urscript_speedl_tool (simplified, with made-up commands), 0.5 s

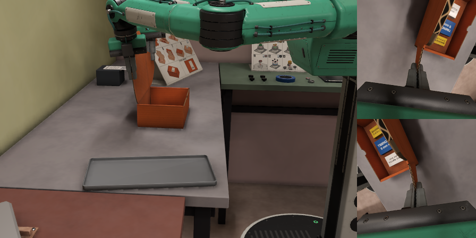R -103 279 1558, 5 98 -19, -93 12 35, 2. L -142 278 1240, 11 98 16, 99 -11 5, 2. Base. Camera 465, 0 32 95, 100 -1 0

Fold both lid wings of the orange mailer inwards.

right: speedl(in_tool([0.008, -0.041, 0.002, -0.16, -0.01, 0.83]), a=5)
right: rq_move(255)
left: speedl(in_tool([0.008, 0.038, 0.001, 0.14, 0.00, -0.80]), a=5)
left: rq_move(255)
set_base([0.000, 0.000, 0.000])
